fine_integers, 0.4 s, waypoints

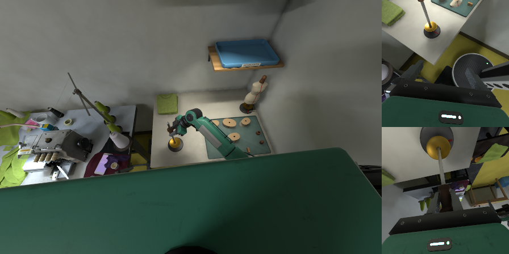R 498 58 207, 1 67 -74, -100 4 2, 28. L 247 254 206, 39 -54 -74, -89 -42 -16, 110. Base. Camera 118 -23 915, 49 -5 -87, -12 -99 -1
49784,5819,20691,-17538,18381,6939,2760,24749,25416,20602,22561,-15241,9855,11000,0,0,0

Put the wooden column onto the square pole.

49770,5697,12110,-17516,18399,6895,0,24764,25414,20609,22560,-15243,9856,11000,0,3,1
